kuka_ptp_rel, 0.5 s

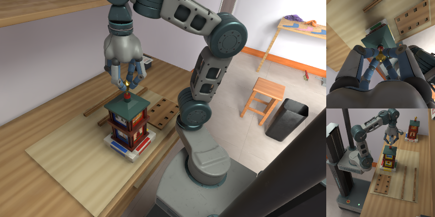R joints 32 -73 -14 92 -1 102 -158, 385 68 324, 0 0 -100, -94 -34 0, 22, tips 0 -19 157, 20 0 157, 0 21 157, -21 0 157. Torso joints 575. Base. Camera 31 381 655, 39 -61 -68, -80 -60 8

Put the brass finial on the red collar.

PTP_REL {A1 0.33, A2 -0.47, A3 -0.23, A4 1.16, A5 1.29, A6 -0.99, A7 -1.51}
GRIP(7.1)
